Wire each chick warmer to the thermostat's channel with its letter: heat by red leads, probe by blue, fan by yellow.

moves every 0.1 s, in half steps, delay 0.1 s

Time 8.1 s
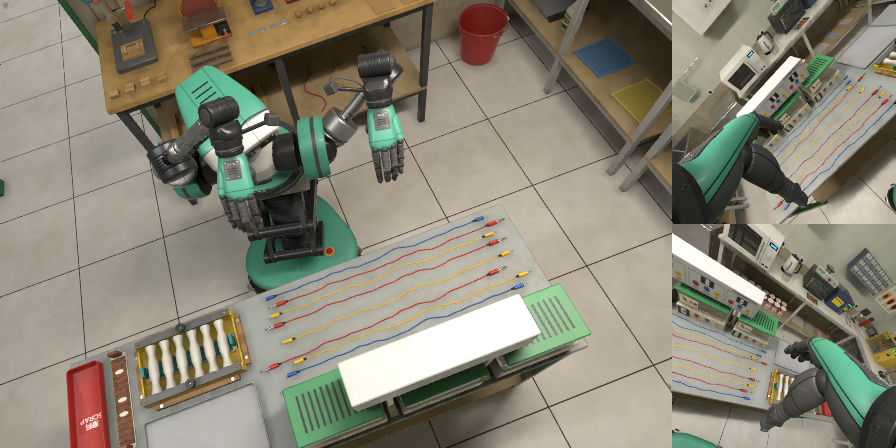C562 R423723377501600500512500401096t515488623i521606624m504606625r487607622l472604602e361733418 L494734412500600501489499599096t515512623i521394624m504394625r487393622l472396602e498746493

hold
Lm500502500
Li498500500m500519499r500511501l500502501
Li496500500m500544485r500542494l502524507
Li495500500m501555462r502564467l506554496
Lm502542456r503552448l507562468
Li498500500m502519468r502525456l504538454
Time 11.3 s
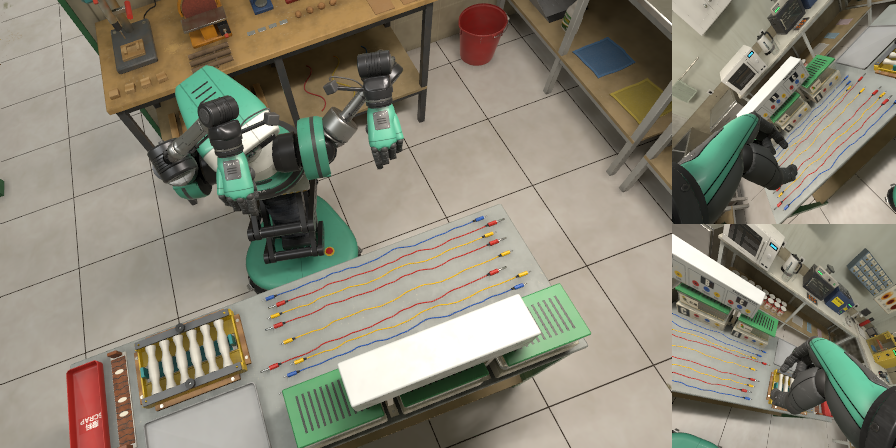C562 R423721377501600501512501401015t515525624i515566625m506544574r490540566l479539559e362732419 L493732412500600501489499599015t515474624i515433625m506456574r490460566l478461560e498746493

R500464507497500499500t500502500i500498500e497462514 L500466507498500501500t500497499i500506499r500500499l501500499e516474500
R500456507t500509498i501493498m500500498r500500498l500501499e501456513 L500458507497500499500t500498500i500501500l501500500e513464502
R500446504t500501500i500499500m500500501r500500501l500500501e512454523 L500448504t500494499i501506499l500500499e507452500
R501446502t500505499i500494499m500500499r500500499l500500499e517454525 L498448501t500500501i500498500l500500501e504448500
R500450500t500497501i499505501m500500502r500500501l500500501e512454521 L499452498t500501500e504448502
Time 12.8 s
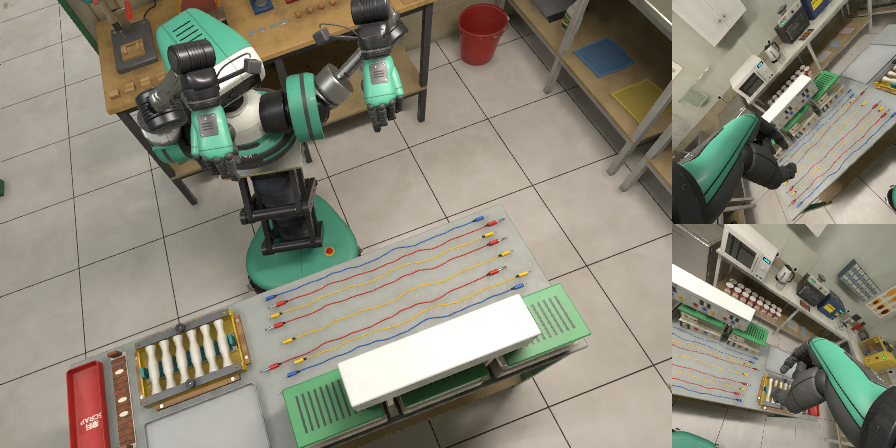C562 R423686378501600500512500401013t515527624i515566625m506544574r490540566l478539560e369699433 L493698413500600500489500599013t515473624i516434625m506456574r490460566l479461560e501710495

R502460499e514464512 L501460497e501456502
R501460497e522466517 L501460497e503456501
R500464496e512464512 L501464497e503460501
R500470496500500500500e481458492 L501470497e505464501
R501480497e467462480 L499480498e509474499
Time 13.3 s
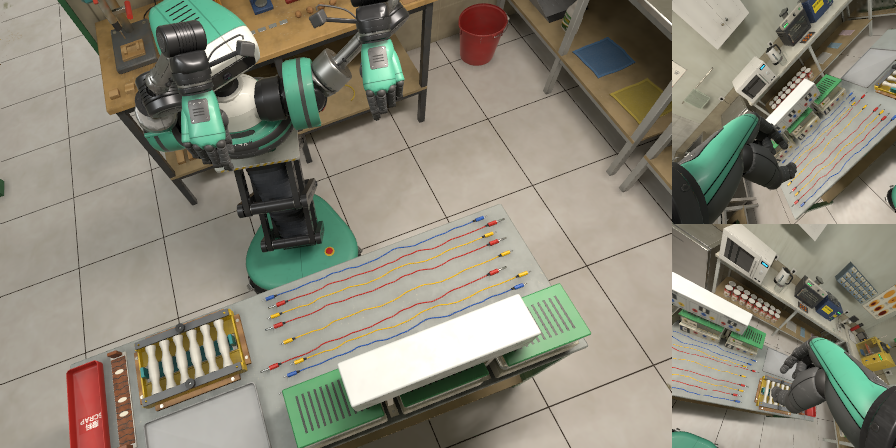C562 R423677377501600500512500401013t515527624i515566625m506544574r490540566l478539560e370689435 L494688412500600500489500599013t515473624i516434625m506456574r490460566l479461560e501699495

R498492497502500499500e480480486 L498492497503500501500e508488498
Re495496496
L502500499500500500500
hold
hold
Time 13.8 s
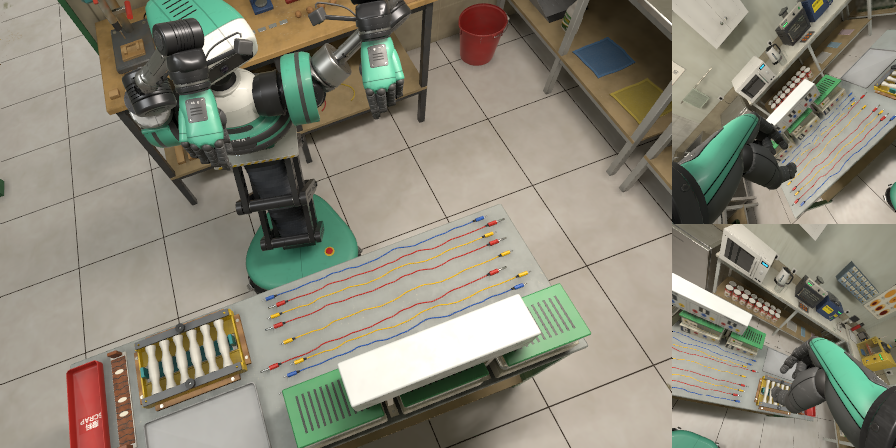C562 R423676376501600500512500401013t515527624i515566625m506544574r490540566l478539560e367686433 L494688412500600501489499599013t515473624i516434625m506456574r490460566l479461560e502698495

hold
B501505503
B503514507
B505524512
B506533516
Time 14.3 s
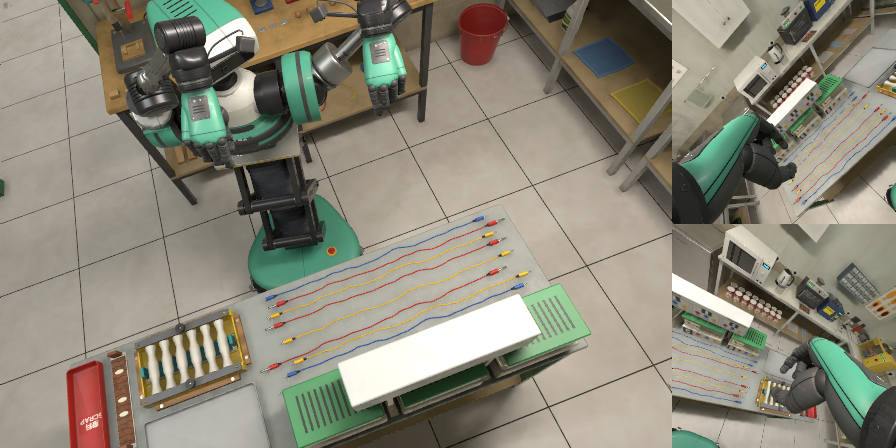C562 R430676377502600500514500401013t515527624i515566625m506544574r490540566l478539560e373686432 L500687414501600501486499599013t515473624i516434625m506456574r490460566l479461560e507698496

B508541521
B509547524
B510552526
B510554528
B510555528
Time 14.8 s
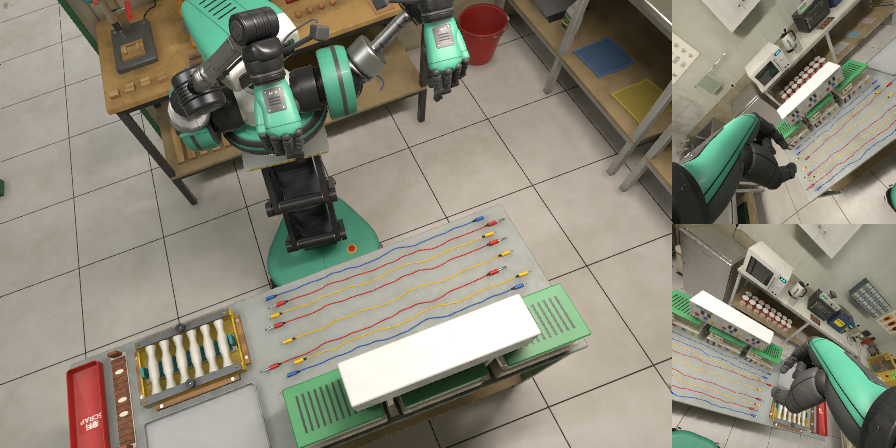C562 R465676379501600501523500403013t515527624i515566625m506544574r490540566l478539560e404686430 L531687422500600501478499598013t515473624i516434625m506456574r490460566l479461560e531698505

B510554528
B510551526
B509546524
B508540521
B506533517
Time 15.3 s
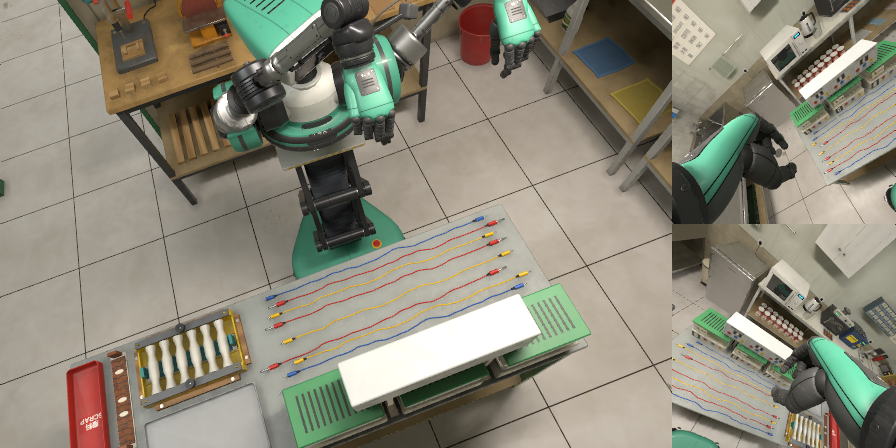C562 R501676386500600501532500405013t515527624i515566625m506544574r490540566l478539560e435686430 L564688434500600501469499595013t515473624i516434625m506456574r490460566l479461560e554698517

B505524512
B503513507
hold
hold
hold
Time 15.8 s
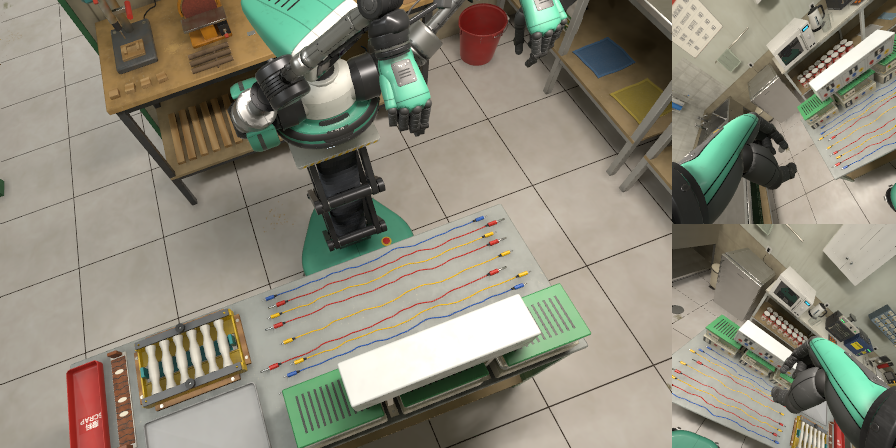C562 R510676388501600501534500406013t515527624i515566625m506544574r490540566l478539560e443686431 L571688438500600501467499594013t515473624i516434625m506456574r490460566l479461560e560698520

hold
hold
hold
hold
hold
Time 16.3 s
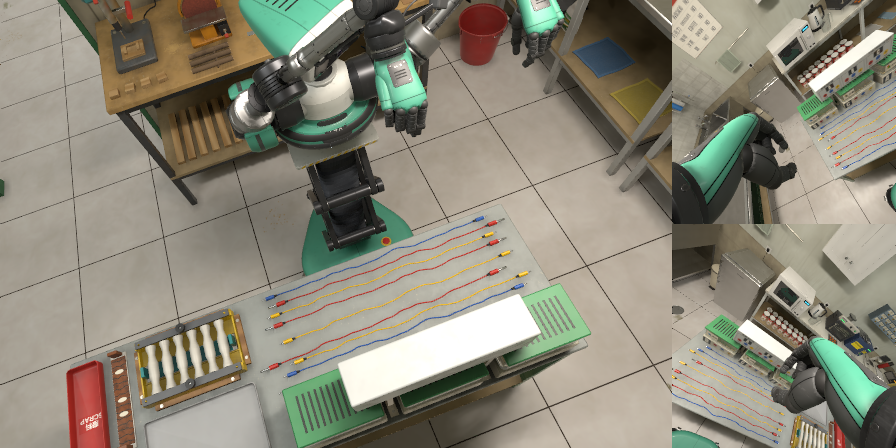C562 R510676388501600501534500406013t515527624i515566625m506544574r490540566l478539560e442686431 L571688438500600501467499594013t515473624i516434625m506456574r490460566l479461560e560698520

hold
hold
hold
L504504500500498500500
L515520498504494502500
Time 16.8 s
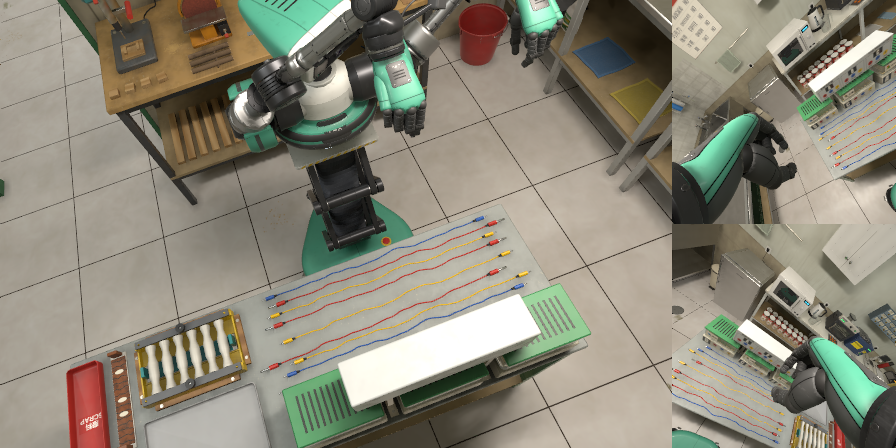C562 R509676388501600501534500406013t515527624i515566625m506544574r490540566l478539560e442686431 L570688438500600501466499594013t515473624i516434625m506456574r490460566l479461560e560698520

L527542495508488505500
L541566494510482506500
L549592492515476505500e533542497
L555618491519470505500e540554493
L555642486521468504500e542564492
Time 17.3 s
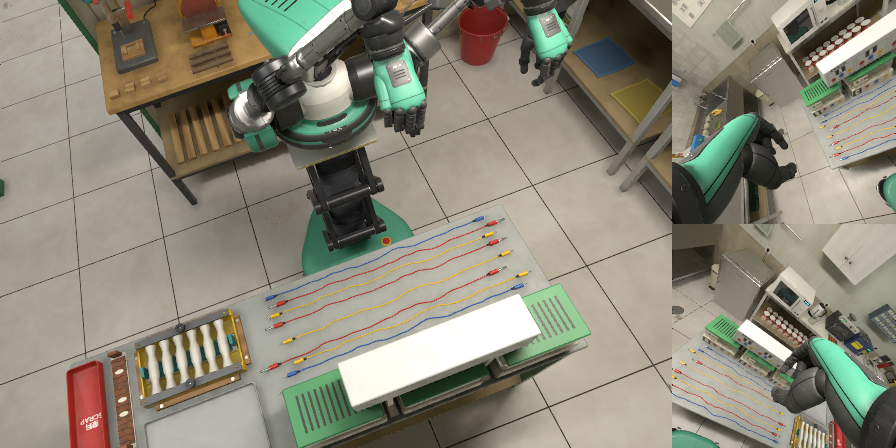C562 R509676388501600501534500406013t515527624i515566625m506544574r490540566l478539560e442686431 L581708436494599512450487585013t515473624i516434625m506456574r490460566l479461560e567707520

L545662485523468503500e542574489
L527678484523470500500e543586486
L507686480521472497500e540596481
L481688476516478492500
L455686471510484489500e528612472
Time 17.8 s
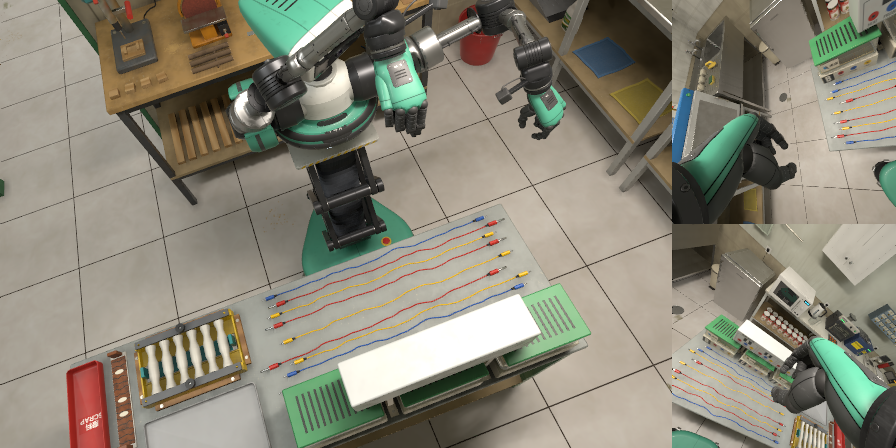C562 R509676388501600501534500406013t515527624i515566625m506544574r490540566l478539560e443686431 L586755432490595528429473565013t515473624i516434625m506456574r490460566l479461560e578730515

L432670464501496486500e517618466
L420648459494510482500e507616465
L423614453489524478500e498608466
L439588453489536474500e490592468
L458566453492546470500e484580477
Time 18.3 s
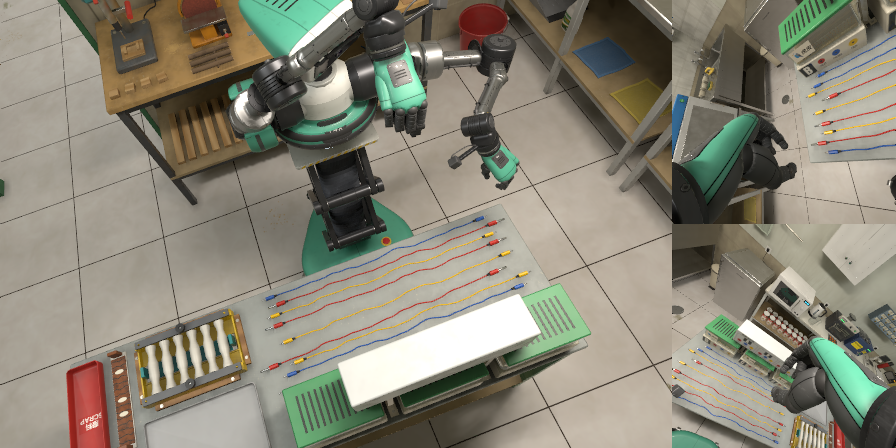C562 R509676388501600501534500406013t515527624i515566625m506544574r490540566l478539560e443686431 L569792421510597524435488575013t515473624i516434625m506456574r490460566l479461560e579759506

L476548456496550463500e483568482
L489534458500552458500e481556488
L496526463504550456500e480548491
L501518467507546454500e482542497
L500512472507540454500e482538497
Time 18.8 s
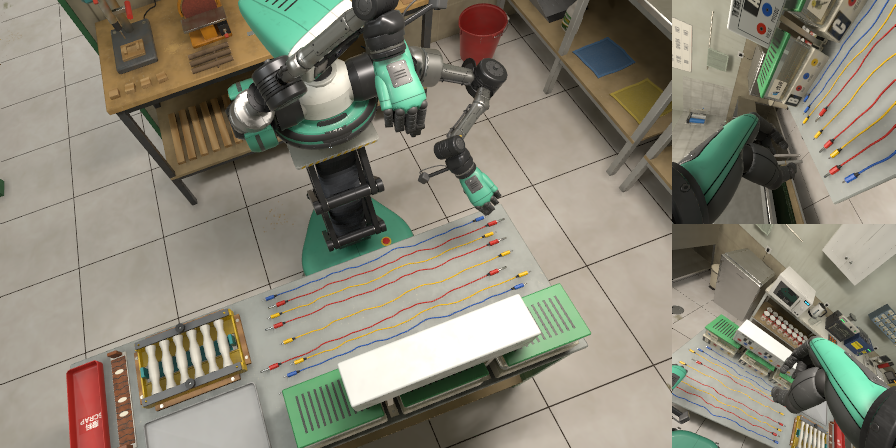C562 R509676388501600500534500406013t515527624i515566625m506544574r490540566l478539560e442686431 L567801409556582511477503597013t515473624i516434625m506456574r490460566l479461560e574775502

L500504477508534458500e483534499
L498502480506528464500e485528502
L498500485505524469500e486522504
L498498489505518476500e489516502
L497500495504510484500e495510499
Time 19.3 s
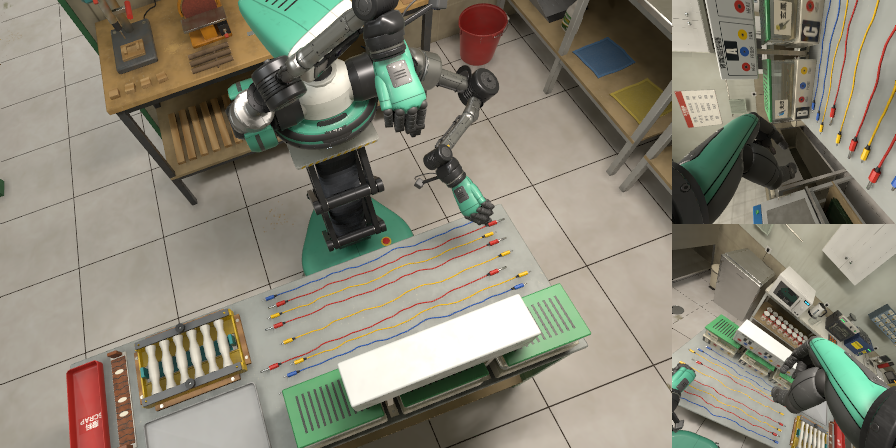C562 R509676388501600501534500406013t515527624i515566625m506544574r490540566l478539560e443686431 L568801405577564500499501600013t515473624i516434625m506456574r490460566l479461560e570782502

L498498497
hold
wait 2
R500500500
R505502497501500497500
R514508492503498493500
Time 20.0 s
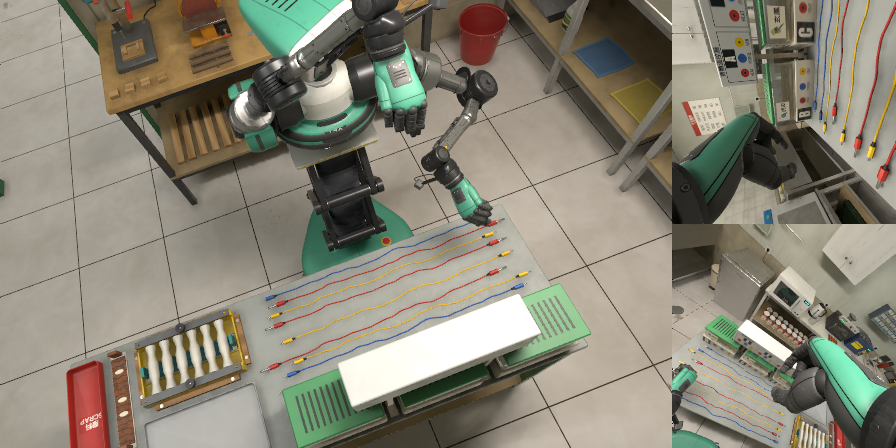C562 R510676388502600501534500406013t515527624i515566625m506544574r490540566l478539560e443686430 L567801404579561500501500600013t515473624i516434625m506456574r490460566l479461560e570783502

R524516486506496487500
R535522481509496483500
R547528477512496477500
R556532476518496471500
R561536478523496465500
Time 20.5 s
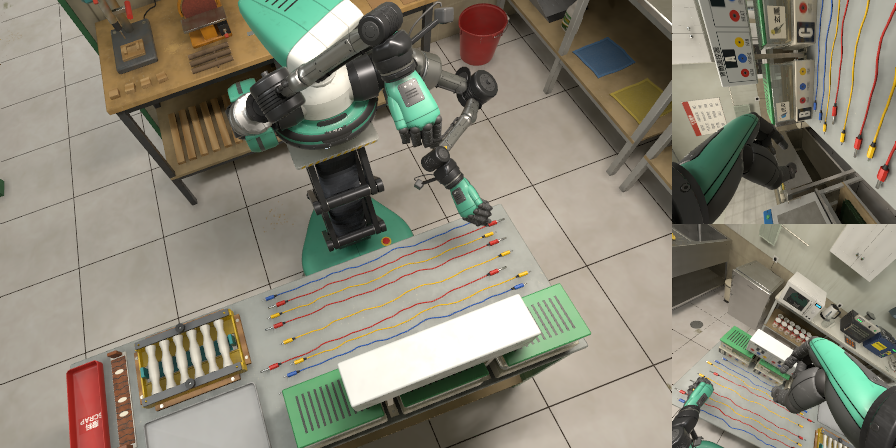C562 R520683383519598511537503407013t515527624i515566625m506544574r490540566l478539560e441690422 L567801404579561500501500600013t515473624i516434625m506456574r490460566l479461560e570783502

R568540481529496459500
R571542486537498452500e472536433
R569540491545500447500
R562534495553502445500
R554526500564504443500
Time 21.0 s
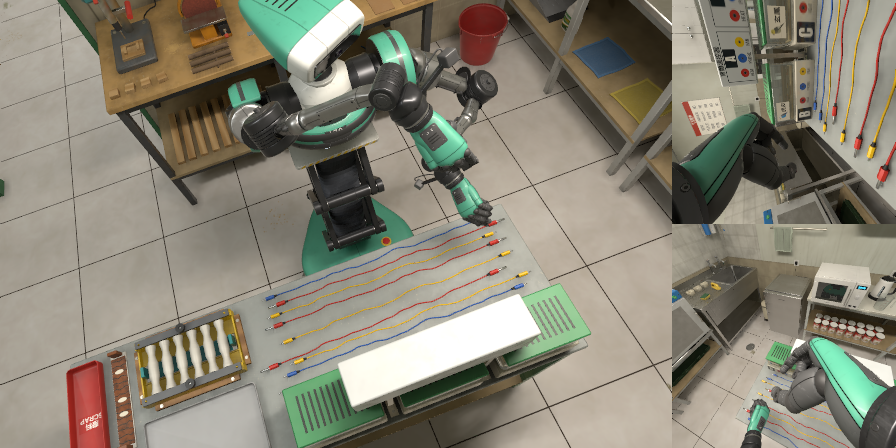C562 R540692381556571542543519412013t515527624i515566625m506544574r490540566l478539560e435701405 L567801404579561499501500600013t515473624i516434625m506456574r490460566l479461560e570782502

R543520502575506442500e458574430
R528512500585508440500e453580433
R508504493595510441500e449594437
R487500482603510443500e442604446
R466498471612508445500
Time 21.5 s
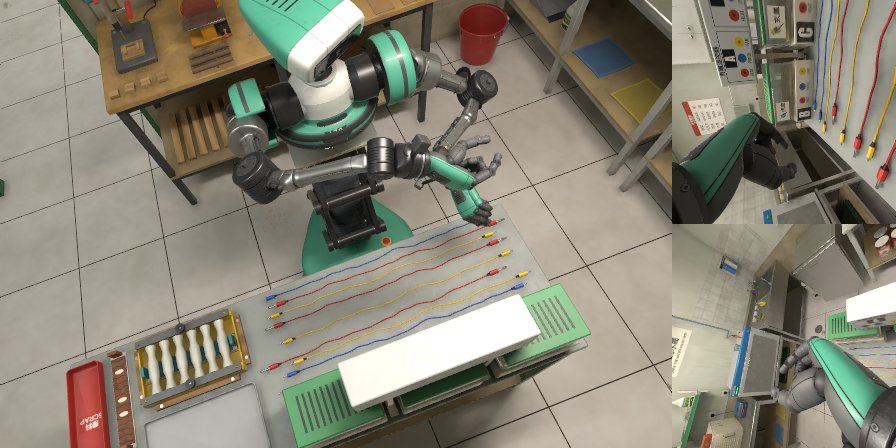C562 R546692381578489561556555438013t515527624i515566625m506544574r490540566l478539560e422723389 L567801404579561500501500600013t515473624i516434625m506456574r490460566l479461560e570783502

R447502457619506445500
R427512444623506448500
R411528432625504449500
R396544427625504449500
R385564420625504449500
